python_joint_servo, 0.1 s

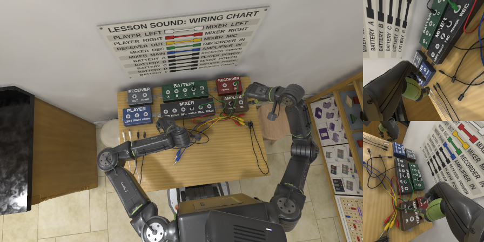R joints 51 43 -21 101 75 -95 -14, 500 -237 1076, 0 1 -100, 64 76 1, 6, tips 15 32 124, 16 62 126, 6 44 74, -10 40 66, -21 39 60. L joints 75 34 -80 120 46 -116 57, 430 177 994, -15 52 -84, -98 6 20, 7, tips 15 -31 124, 16 -63 125, 6 -44 75, -10 -40 66, -22 -39 59. Torso joints 461. Base. Camera 255 104 1965, 21 -3 -98, -14 -99 0
right.servo_j([0.896, 0.747, -0.364, 1.766, 1.313, -1.655, -0.244])
right.gripper.move(0.006)
right.move_thumb(0.015, 0.032, 0.124)
right.move_index(0.016, 0.062, 0.126)
right.move_middle(0.006, 0.044, 0.074)
right.move_ring(-0.010, 0.040, 0.066)
right.move_little(-0.021, 0.039, 0.060)
left.servo_j([1.312, 0.599, -1.392, 2.095, 0.797, -2.017, 0.998])
left.gripper.move(0.007)
left.move_thumb(0.015, -0.031, 0.124)
left.move_index(0.016, -0.063, 0.125)
left.move_middle(0.006, -0.044, 0.075)
left.move_ring(-0.010, -0.040, 0.066)
left.move_little(-0.022, -0.039, 0.059)
torso.move(0.461)
base.move(0.000, 0.000, 0.000)

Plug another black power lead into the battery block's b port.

right.servo_j([0.895, 0.747, -0.364, 1.766, 1.313, -1.654, -0.244])
right.move_middle(0.006, 0.044, 0.073)
right.move_little(-0.021, 0.040, 0.059)
left.servo_j([1.377, 0.465, -1.631, 1.909, 0.862, -2.001, 1.192])
left.move_index(0.015, -0.063, 0.125)
left.move_middle(0.006, -0.043, 0.075)
left.move_little(-0.022, -0.039, 0.060)
